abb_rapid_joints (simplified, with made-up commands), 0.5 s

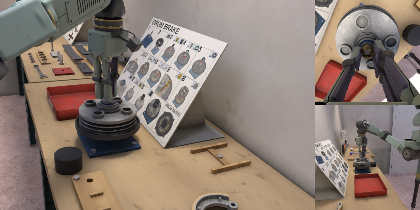R joints 54 108 -67 113 -64 103 101, 623 47 139, 0 0 -100, -57 -82 0, 21. Torso joints 566. Base. Camera 672 -670 410, 9 92 -39, 100 -7 7
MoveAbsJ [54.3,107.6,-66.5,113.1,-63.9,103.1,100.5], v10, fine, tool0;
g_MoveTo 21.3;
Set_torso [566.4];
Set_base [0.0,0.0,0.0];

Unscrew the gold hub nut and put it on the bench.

MoveAbsJ [53.8,106.8,-66.2,112.8,-64.3,104.2,33.5], v10, fine, tool0;
g_MoveTo 9.5;
Set_base [-0.1,-0.1,0.0];
